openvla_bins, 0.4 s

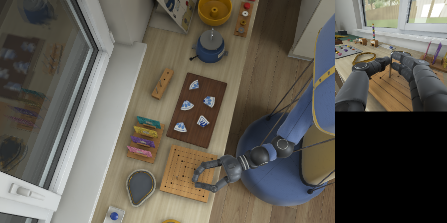R 121 277 1530, -92 38 1, -36 -88 32, 1, tips 0 -12 176, 15 11 178, -15 11 178. Camera 1625, -5 -33 -94

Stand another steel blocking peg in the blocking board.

128 129 130 128 128 128 0 128 128 128 128 128 128 128 128 128
